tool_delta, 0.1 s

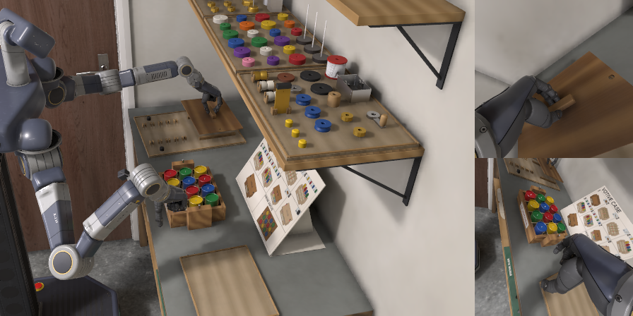R -152 1053 1235, 0 100 0, 47 0 88, 42, tips 15 8 124, 15 86 126, 7 43 74, -10 40 66, -21 39 60. L -50 1111 1993, 0 100 0, -94 0 -34, 12, tips 15 -33 124, 24 -60 125, 6 -60 125, -9 -40 58, -21 -40 53. Base. Camera 2026, 3 56 83, 100 -5 0

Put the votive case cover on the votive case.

R500500500500500500501t500500500i500500500m500500500r500500499l500500500 L527514473500500500488t504473489i497515494m499513494r499499498l500499498 B500500500
